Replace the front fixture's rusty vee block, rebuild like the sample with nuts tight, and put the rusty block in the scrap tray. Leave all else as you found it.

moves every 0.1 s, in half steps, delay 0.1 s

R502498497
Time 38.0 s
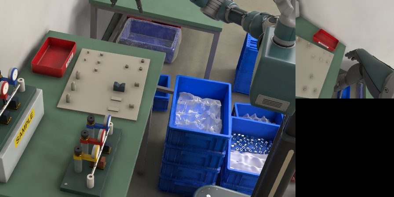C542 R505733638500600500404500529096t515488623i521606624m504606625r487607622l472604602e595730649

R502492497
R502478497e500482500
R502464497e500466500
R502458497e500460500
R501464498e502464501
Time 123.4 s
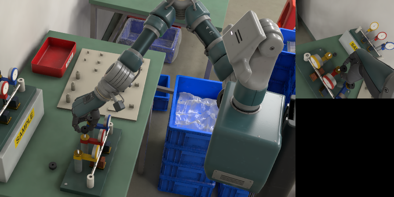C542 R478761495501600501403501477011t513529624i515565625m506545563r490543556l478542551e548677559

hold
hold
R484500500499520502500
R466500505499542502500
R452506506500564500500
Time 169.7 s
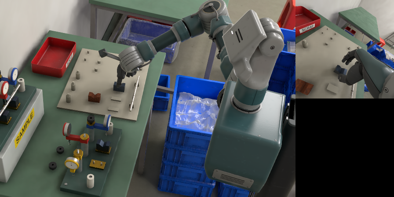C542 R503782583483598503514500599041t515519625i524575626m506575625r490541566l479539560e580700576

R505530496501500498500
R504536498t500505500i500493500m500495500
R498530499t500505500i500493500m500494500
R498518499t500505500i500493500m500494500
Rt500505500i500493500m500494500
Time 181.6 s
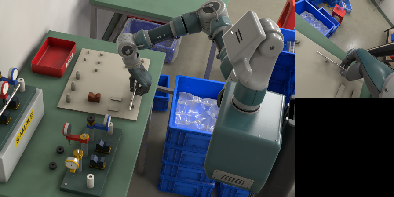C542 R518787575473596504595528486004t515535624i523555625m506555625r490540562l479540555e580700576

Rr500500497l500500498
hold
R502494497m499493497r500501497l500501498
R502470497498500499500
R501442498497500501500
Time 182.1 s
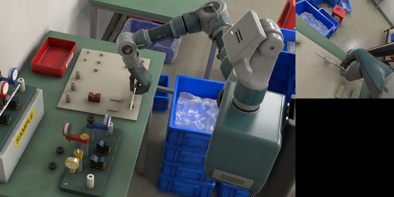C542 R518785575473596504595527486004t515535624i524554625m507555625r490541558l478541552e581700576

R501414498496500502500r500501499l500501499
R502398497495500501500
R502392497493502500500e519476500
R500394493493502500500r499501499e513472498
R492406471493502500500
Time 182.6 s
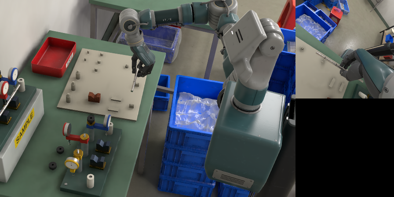C542 R518759575472596499595527484004t515535624i524554625m507555625r490542557l478542551e587694576

R484424446492502502500
R474456419492500502500
R470484402495500501500
R470498395495500501500
R470500395492502502500e457484490
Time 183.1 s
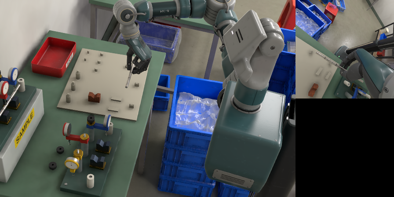C542 R512748553471595493594528481004t515535624i524554625m507555625r489542556l478542551e579690575

R470498395492502502500
R470498395493500500500
R470500395492500502500
R470500395492502502500
R470500395492502502500e438488474
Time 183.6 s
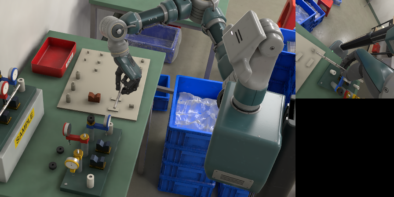C542 R503748525470594487594527478004t515535624i524554625m507555625r489542556l478542551e564686570

R469498397492500502500
R469498397493500503500
R470500395493502503500
R470500395492502502500
R469500397492500502500e437496454
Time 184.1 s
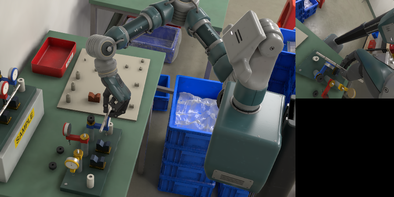C542 R495749497469593482593527475004t515535624i524554625m507555625r489542556l478542551e545684560

R471506398492500502500e437498450
R474518404492502502500
R481552432492502502500
R490582463492500502500
R500590493493500500500t502512497m499492496r500501499
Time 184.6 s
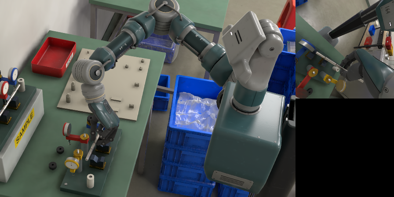C542 R488759476468591476593526473004t515535624i524554625m507555625r489542556l478542551e532690550

R504578509495500501500
R507556519
R507534523
R505516515
hold
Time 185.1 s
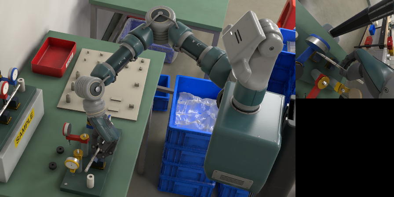C542 R489773480467591473593525472004t516535625i524554625m506554625r490543556l478542551e533698553

hold
hold
R504506500503498502500
R507516507506494501500
R508516514
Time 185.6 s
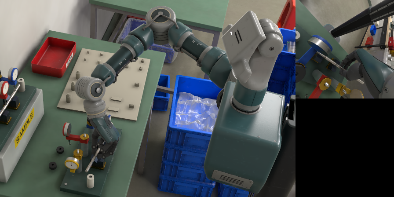C542 R490775481467591474593527475004t516535625i524554625m506554625r490543556l478542551e533698553

R509512520
R509508524502500501500
R507508523
R504508521507500500500e502496501
R505510519511500497500e496488495
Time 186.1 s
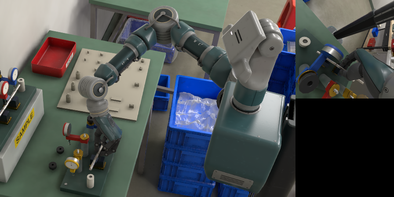C542 R491778488467592477593527476004t516535625i524554625m506554625r490543556l478542551e536698555

R503510514514500497500e493492493
R504510512515500498500e488492488
R505510508518500497500t500513496m499494497e483492482
R503510502521500496500
R502510497522500495500
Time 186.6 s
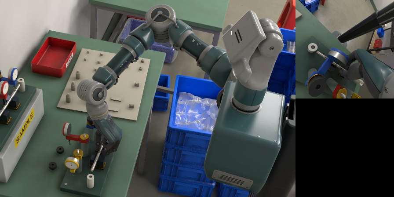C542 R492781492470595491594528480004t515535625i524554625m506554625r490543556l478542551e532696551

R501508494521500496500
R500502496513500498500
hold
hold
hold
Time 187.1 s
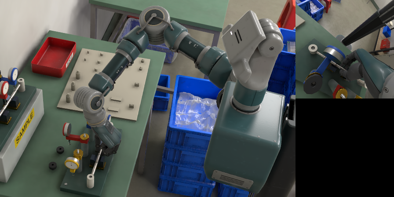C542 R492782492472596500595528483004t515535625i524554625m505554625r490543556l478542551e528694547

Rt501510497i498495498m500495498
R500500496t500503499i499498499m500498499
Rt500499500i500501500m500501500
Rt500499500i501501500
R503496499t500499500i501502500m500502500
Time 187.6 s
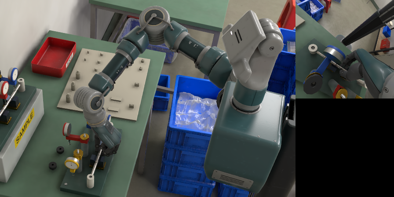C542 R492783492472596500595528483008t515533625i524556625m506555625r490543556l478542551e528695547

R504492498t500498500i500502500m500502500
R507484497t500495500i500507500m500507500r500499501l500499501
R508472498501496498500t500491500i500512500m500512500r500499502l500500503
R511456497507478497500t500491499i500512500m500512500r500498506l500499504
R511446497512456496500t500495499i499508500r500499504l501497504
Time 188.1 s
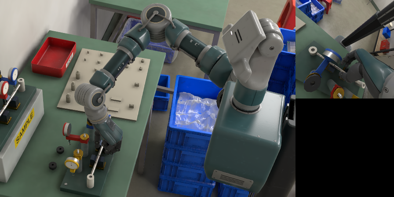C542 R493776492473596500596527490028t515525625i525567625m506567625r490541559l478541554e529691547

R506448494517434492500m501504500r501497504l501498504
R500456496521418489500r500498503l501499504
R499462497521412489500r500499503l501500502e475462449
R499462497518410490500l500500502
R497464498516410489500r500501501l500500501
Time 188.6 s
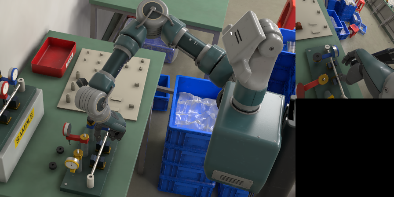C542 R494764492482598499577515562033t515523624i524571625m507571625r490539564l479539559e523681536

R494466499515410490500r500501501
R487470499513410489500r500501501
R478472501511410490500r500501501e508468491
R471476501508410491500e515468502
R466480503506408490500
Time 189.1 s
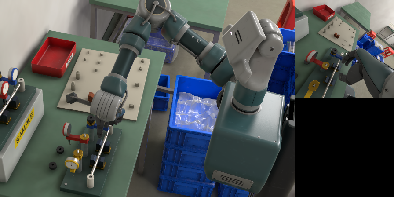C542 R489757492493600499504502600033t515523624i524571625m507571625r490540566l478539560e525672533

R456484506505408491500
R448488508503408490500
R439494507501408491500
R432498508498408492500e533508546
R429502508496410491500e532516548
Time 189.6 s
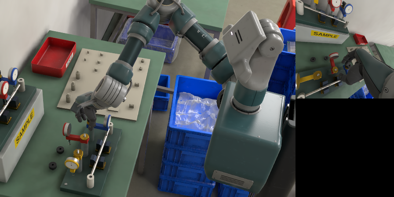C542 R475754495504600499427504568033t515523624i524571625m507571625r490540566l478539560e532671543

R431506509495414492500e525526543
R446512507493432496500e517528534
R465516504495454497500
R481512500497476498500
R494504499497492501500
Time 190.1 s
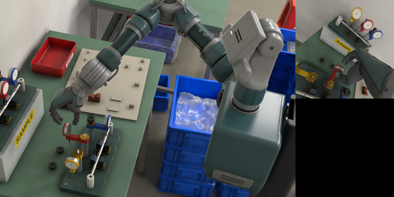C542 R462757497511599499403511520033t515523624i524571625m507571625r490540566l478539560e536676549

hold
hold
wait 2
R502500497
R502502497
hold
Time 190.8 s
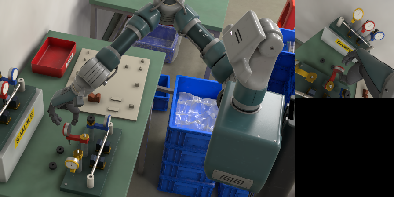C542 R462757497510599498402510520033t515523624i524571625m507571625r490540566l478539560e536677550

R502500497
hold
hold
R502514497t500504500i500495500m500495500
R503530495501500498500
R505536496t500504500i500495500m500495500
